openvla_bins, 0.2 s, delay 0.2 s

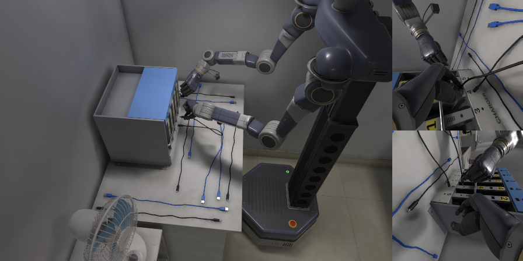R -73 -200 1612, -71 43 55, -8 73 -68, 9, tips 15 30 124, 15 64 125, 7 44 74, -10 40 66, -22 39 59. L -50 -73 1511, -61 44 66, -11 78 -62, 0, tips 15 -36 124, 16 -57 126, 7 -44 66, -10 -42 58, -22 -41 53. Base. Camera 1234, -2 -64 -77

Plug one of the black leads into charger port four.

128 128 128 128 128 128 26 128 128 128 128 128 128 128 128 128 128 128 128 128 128 128 128 128 128 128 128 128 0 128 127 128 128 128 128 128 128 128 128 128 128 128 128 128 128 128 128
